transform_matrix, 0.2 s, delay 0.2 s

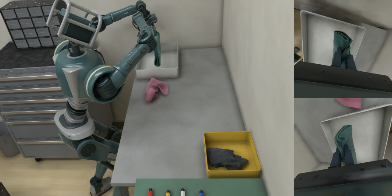R 533 64 1000, 31 -16 -94, -72 61 -34, 10. L 665 240 999, 31 -15 -94, 72 -61 33, 10. Base. Camera -350 -1278 1769, 41 70 -58, 81 -57 -12
right matrix: -0.625 -0.716 0.312 0.533 -0.777 0.609 -0.157 0.064 -0.078 -0.341 -0.937 1.000; gripper: 0.010
left matrix: 0.623 0.719 0.307 0.665 0.778 -0.611 -0.145 0.240 0.083 0.330 -0.940 0.999; gripper: 0.010
base: 0.000 0.000 0.000

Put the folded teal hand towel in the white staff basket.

right matrix: -0.619 -0.714 0.327 0.566 -0.781 0.602 -0.165 0.037 -0.079 -0.358 -0.930 0.955; gripper: 0.005
left matrix: 0.617 0.713 0.333 0.699 0.782 -0.604 -0.154 0.213 0.091 0.356 -0.930 0.953; gripper: 0.005
